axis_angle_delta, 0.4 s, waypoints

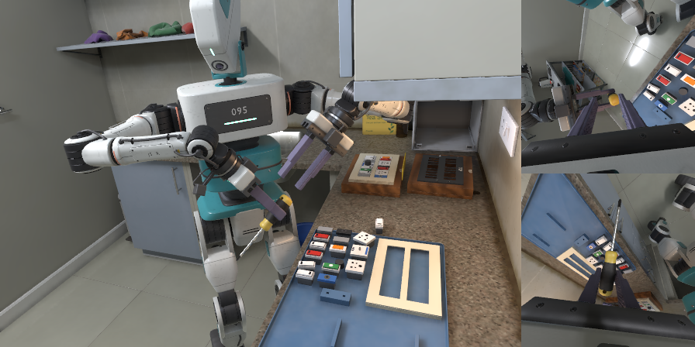R 446 2 208, -1 58 -82, -99 -13 -8, 33. L 423 58 275, 1 -72 -70, 0 70 -72, 50. Base. Camera 1238 -209 666, -90 21 -39, 27 96 -11

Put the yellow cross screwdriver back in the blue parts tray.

right position: 6.5 0.3 -4.2; rotation: -0.62 -0.33 0.71 31.6; gripper: 2.3
left position: 0.1 0.0 0.0; rotation: 0.89 -0.38 -0.26 0.4
base: 0.0 0.0 0.0
